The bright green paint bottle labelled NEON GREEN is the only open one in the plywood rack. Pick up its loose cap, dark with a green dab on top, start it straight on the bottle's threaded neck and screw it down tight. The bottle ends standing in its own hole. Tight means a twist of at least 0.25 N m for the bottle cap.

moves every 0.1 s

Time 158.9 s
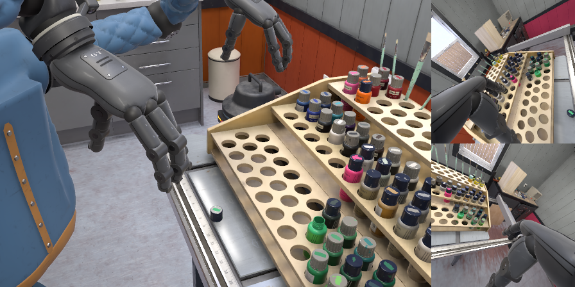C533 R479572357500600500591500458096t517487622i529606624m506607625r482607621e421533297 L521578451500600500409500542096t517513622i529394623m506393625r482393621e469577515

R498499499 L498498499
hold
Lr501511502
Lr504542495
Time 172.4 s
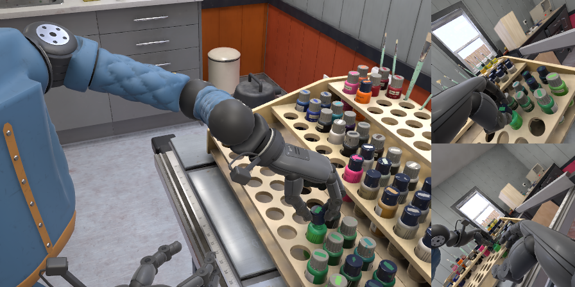C533 R493624364552500585585495448046t517516623i526578624m506579624r485579621e379651310 L546622388524597497403525503016t518469623i525436624m506437624r486457556e492607463

L502500500
L502500500
L502500500
L501500500500500503500
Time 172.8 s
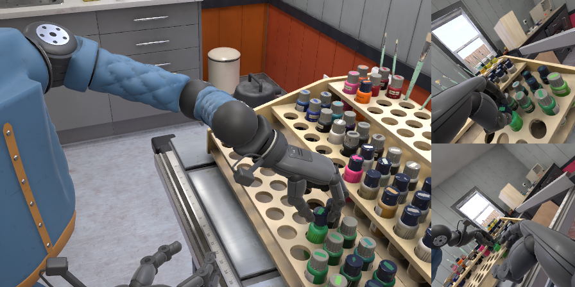C533 R493624364552500585585495448046t517516623i526578624m506579624r485579621e379651310 L547623388524597497403524503016t518470623i525436624m506437624r486457556e492607463

L499500500500500506500e503495497
L499500500500500508500
L499500500500500508500
L498499500500500505500
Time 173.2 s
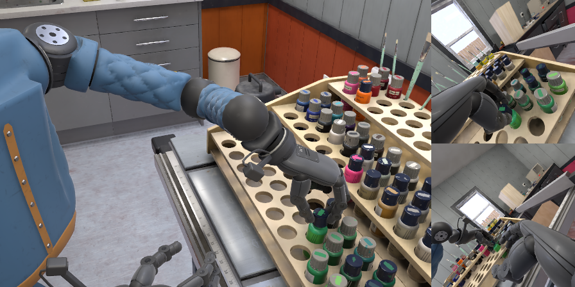C533 R493624364552500585585495448046t517516623i526578624m506579624r485579621e379651310 L547624388514599497401514503016t518469623i525436624m506437624r486457556e493605462

hold
hold
L499498500
hold
L500500500501500502500
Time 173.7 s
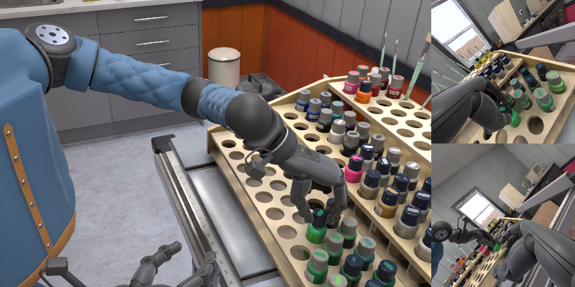C533 R493623364552500585585495448046t517516623i526578624m506579624r485579621e379651310 L547624388512599497401512503016t518469623i525436624m506437624r486457556e493605461

L500503500501500504500
L500505500
L499505500501502501500
L498504501500516500500t502472489i499515495m500513494
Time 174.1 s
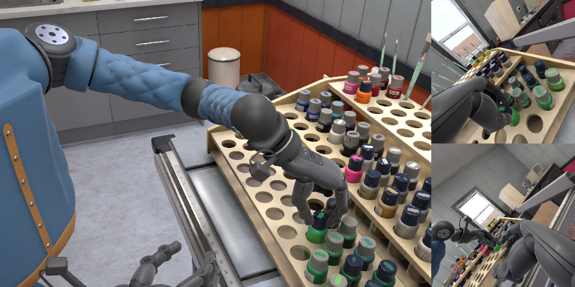C533 R493623364552500586585495448046t517516623i526578624m506579624r485579621e379651310 L547625388509600498401509507016t518469623i525436624m506437624r486457556e494605461

L498505501499532500500t502469487i499517494m500515494
L498505502499539500500t503465484i499519493m500517492
L499504502500540501500t504464483m500518492
L499504502500540501500
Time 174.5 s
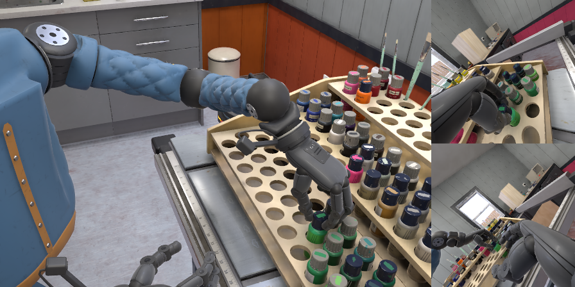C533 R493624364552500585585495448046t517516623i526578624m506579624r485579621e379651310 L547626388506600493420509559016t517469623i525436624m506437624r486457556e492604472

L499504502499538500500i498519492
L499504501499524500500
hold
hold
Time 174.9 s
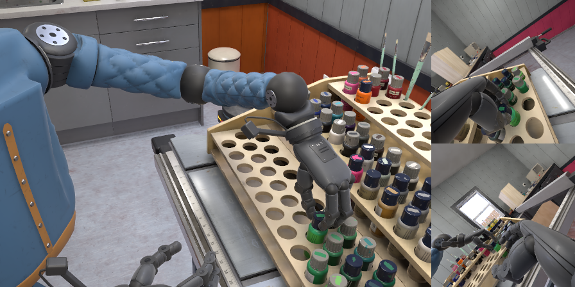C533 R493624364552500585585495448046t517516623i526578624m506579624r485579621e379651310 L547626388504599490440510579015t517469623i525436624m506437624r486457556e491603474

hold
L498496500500496501500
L498489500500490500500
L498479499500486499500e504490497
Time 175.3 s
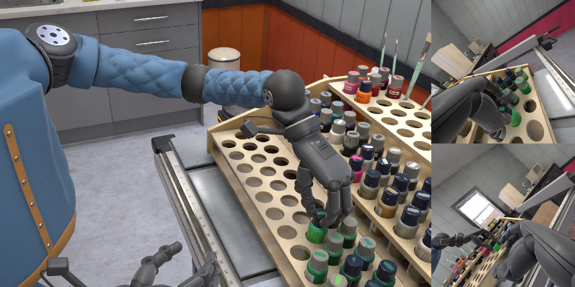C533 R494624364552500585585495448046t517516623i526578624m506579624r485579621e379651310 L547623388504600491432509573016t517469623i525436624m506437624r486457556e492602474

L498472499501483500500
L498470499501482500500
L496472498500481500500
L483478495500481499500
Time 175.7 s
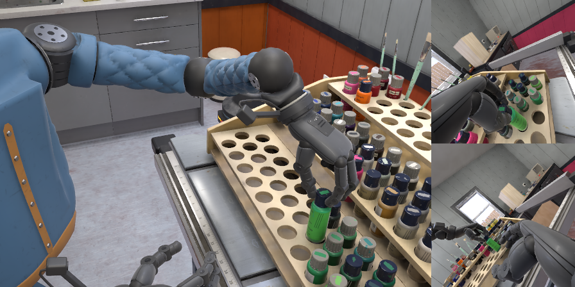C533 R493623364552500585585495448046t517516623i526578624m506579624r485579621e379651310 L547613388506600493417509555016t517469623i525436624m506437624r486457556e494597471

L468487491500481498500
L458494491500478498500
R500499502 L454497492500476499500
R506499511e508504516 L453498494500474499500e504496472
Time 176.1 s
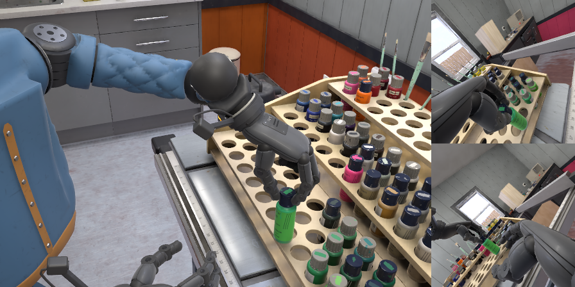C533 R494624364552500585585495448046t517516623i526578624m506579624r485579621e379651310 L531609384510599495404511525016t517469623i525437624m506437624r486457556e495598464

R512499520e513508532 L454499495500473500500e507480472
R513499523e514507535 L461499497501477501500e510455480
R512499521e513504528 L469500498501481501500e508439486
R511499519 L473499500501482501500e503437484
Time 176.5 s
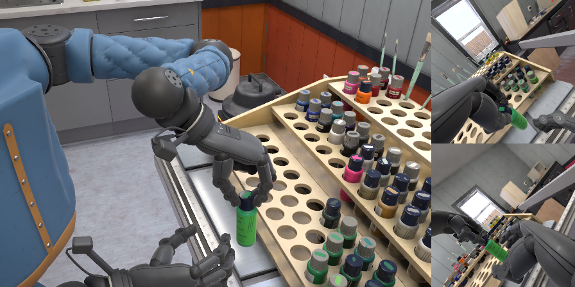C533 R500624374552500586585495448046t517516623i526578624m506579624r485579621e384654323 L513610382512599499402512487016t517469623i525437624m506437624r486457556e499581456

R511499519 L472499500500482501500e498443480
R511498519r500499500e512500525 L472499499500482501500e494451476
R507499514t500503500i500499500r500498500e508500521 L479498500500487501500e494468480
R502499506t501512499i500494500m500497500 L491498500500494500500e497487491
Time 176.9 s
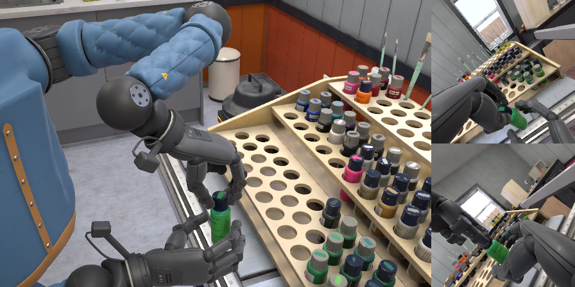C533 R504624381552500586585495448045t517517623i526578624m506579624r485578621e388654333 L504610382512599502407511466015t517469623i525437624m506437624r486457556e498561447

Rt500504500i500498500m500499500
Rt501512499i499493500m500496500
Rt500494501i500502501m500500501
Ri500502500 L498498500
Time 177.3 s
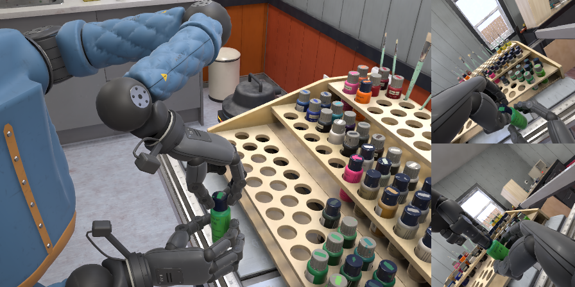C533 R504624381552500586585495448036t517522623i526574625m506576625r485577621e388654334 L504610382511599502407511466015t517469623i525437624m506437624r486457556e497560446

Rt500491501m500501500
R499499500t500496500
Rt500499500
hold
Rt500504500i500497500m500497500r500496500 L499498500501500500500
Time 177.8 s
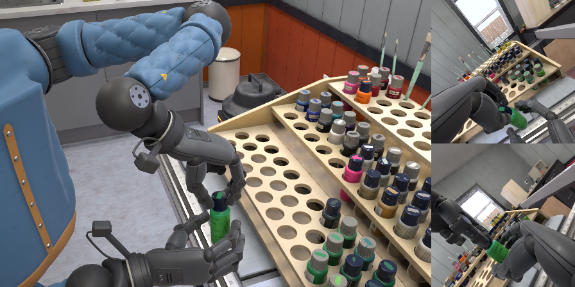C533 R504624381552500585585495448043t517517624i526576624m506577624r485577621e388654334 L504610382511599502407511466015t517469623i525437624m506437624r486457556e497560446

Rt500506499i500498500m500499500r500495500 L499498499503500502500e499495496
R498499500501499500500t501519497i499491499m500495499 L498498499504500502500e498493495
Rt500501500i500499500m500500501 L498498499503499501500
R499499499500500500500t501512498i499493499m500496500r500496500 L499499500
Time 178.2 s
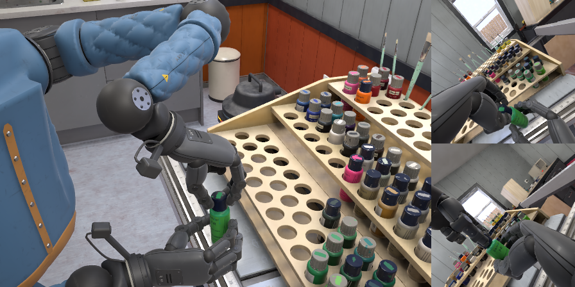C533 R503624381551499586586495449032t517524623i526572624m506574624r485572621e388654333 L504610382509599506407511466015t517469623i525437624m506437624r486457556e497558445

Rt500495501i500501501m500499501r500499500
R499498500i500498501m500497500r500497500
Ri500502500m500495500r500499500
Rt500499500m500495500
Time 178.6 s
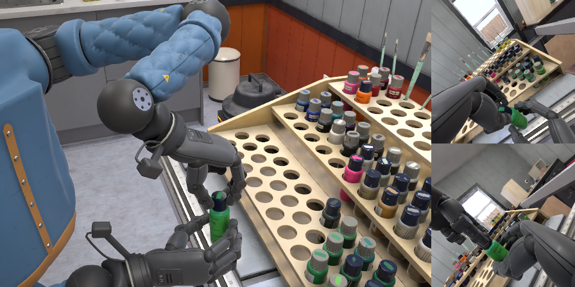C533 R504624381551500586586495449033t517521624i526571625m506570625r485570621e388654333 L504610382509599507407511466015t517469623i525437624m506437624r486457556e497558445

Rm500495500
Rm500495500
Rt500510499i500496500m500498499r500498499
Rt502526493i499487497m500494497r500496499
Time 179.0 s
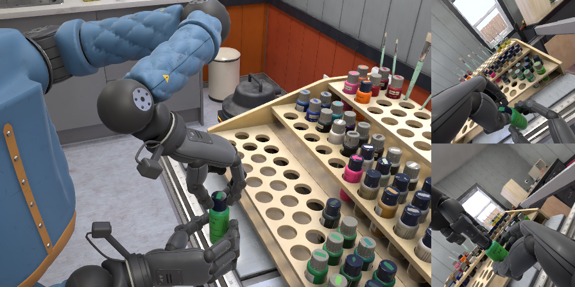C533 R504624381551500586586495449032t517521624i526572624m506566625r485570621e388654333 L504610382509599507407511466015t517469623i525437624m506437624r486457556e497558445

Rt504539485i498480494m500490495r500494499
Rt505538484i498481494m500486495r500495499
Rt505538484i498480494m500484495r500495499
Rm500484494r500494499
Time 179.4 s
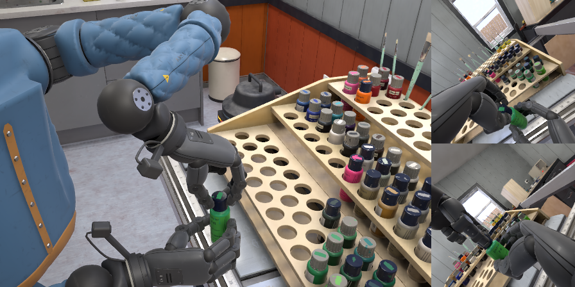C533 R504624381551500586586495449026t517526623i525568624m506568625r486567621e388654333 L504610382509599507407511466015t517469623i525437624m506437624r486457556e497558444

hold
hold
R500498501500493500500 L498499501500519500500i499519493m500519491e500491520
R502498501500485501500 L498499502500538500500
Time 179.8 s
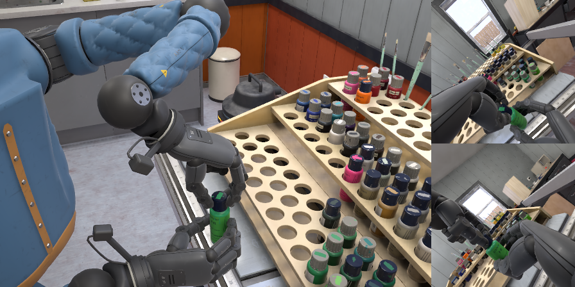C533 R504624381545500589589495455026t517525623i525568624m506567625r486566621e390653329 L504610382510599505402511485015t517469623i525437624m506437624r486457556e497557448

R502497501500482500500 L498499502500544500500
R502498500500483500500 L498500501500543501500e498505549
R501498500500486500500 L498499501500536500500
R500497500500489500500 L498498501499528500500
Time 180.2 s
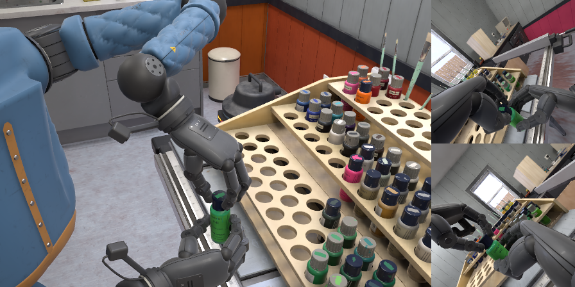C533 R504623382525500597597495475025t517525623i525568624m506567625r486566621e404637301 L504610382511599500408510537016t517469623i525437624m506437624r486457556e495557468

R499498503500490500500 L498500501499523500500
R501498500500491500500 L499499500500523500500
R501499498500491501500 L499499500500526500500
R501499498499489501500r500494498e520464491 L499499501499529500500e492507526
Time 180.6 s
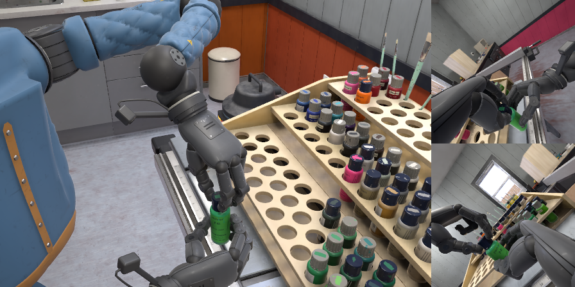C533 R505624381510499599599496490026t516525623i525567624m506567625r486567621e418613288 L503610382510599495431510572015t517469623i525436624m506437625r486457556e493561479

R501499499499488500500e532445501 L499500502499531500500
R501499500499486500500 L499500501500532500500
R503496498499486500500 L500498501500533500500
R501498500500487500500 L500500501500533500500
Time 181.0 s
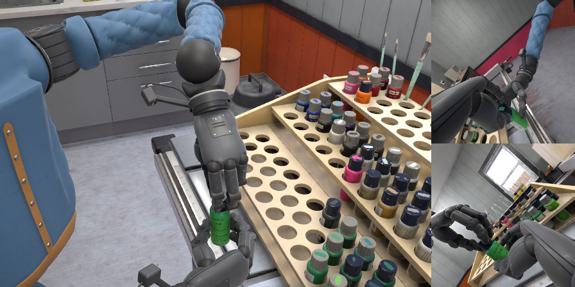C533 R505624381490500600599495510026t516525623i525567624m506567625r486566621e429594291 L504610383506599492472510596015t517469623i525437624m506437625r486457556e490563488

R501498500500488500500 L500499500499533500500
R501498500500487500500 L499499500499532499500e505517493
R501498501500486501500 L499499500500535499500e509528486
R501499502500485501500t506539483r500495499 L499499500500539500500e512531476
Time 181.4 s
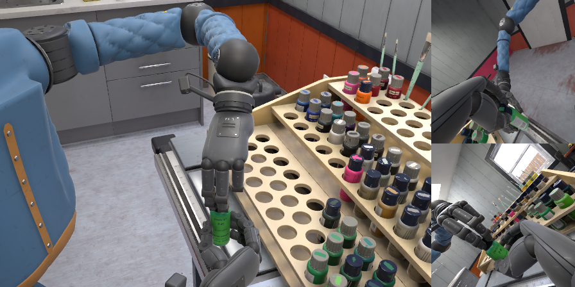C533 R505624381471500596596496529026t516525623i525567624m506567625r486566621e436589299 L504610383501599489522510597015t517469623i525437624m506437625r486457556e492571486

R500498501500488500500 L499499500499532500500
L498499499499516500500
hold
hold
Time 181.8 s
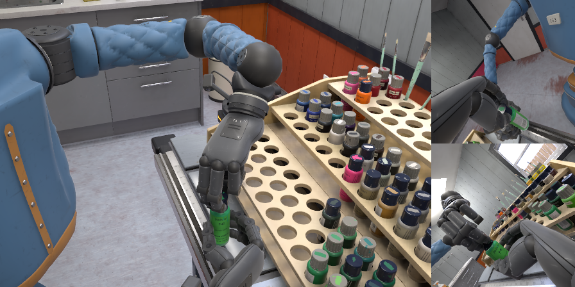C533 R505624381463500593593495537025t517525623i525567624m506567625r486566621e439589304 L504610383498599489542511590015t517469623i525437624m506437625r486457556e494576480

L498499499500500499500
Lt502481494i499510497m500510496
L498499499500499499500t501500500i500501500m500501500
L498499500500498499500t500501500i500499500m500499500
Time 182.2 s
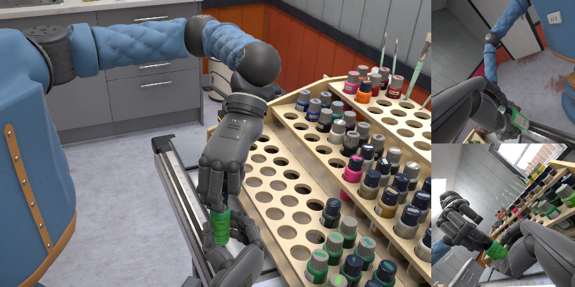C533 R505624381463500593593496536025t517525623i525567624m506567625r486566621e439589304 L504610383499599489542511590018t517471623i525436624m506436625r486457556e494576480

L498499500500498500500t500501500i500498500m500498500
L498500500500497500500t500501500i500498500m500498500
L498500500500495500500t500502500i500497500m500497500
R498499499500504500500 L498499499498488502500t500507500i501493500m500493499r500501504
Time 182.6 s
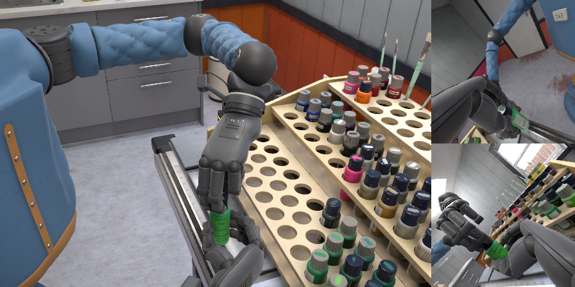C533 R505624381464500593593495536025t517525623i525567624m506567625r486566621e439589304 L504610383499599488535511593023t517473623i525433624m506433625r486457556e494576482

R496498499500511500500 L498499499495477505500t500507500i501492500m500493499r500503506
R495498498500515500500 L498499500495470505500t500506500i500496500m500496499r500502507e490493523
R495498499500514500500 L498498500497469502500t500501500i500501500r500501506
R496499499500512500500 L497498499499470500500i500502500m500501500r500500505
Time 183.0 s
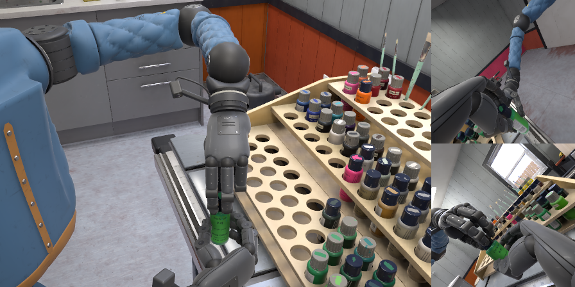C533 R505623381484500599599496516025t517525623i525568624m506567625r486566621e433590295 L504611383501598483493517598034t517479623i526428624m506428624r487459564e490573490

R496500499500511500500 L497499499500470500500
R496499499500511500500 L498498499500469500500e500488498
R496498500500512500500 L498498498500469500500
R496498500500513499500e477538490 L498498498500467500500
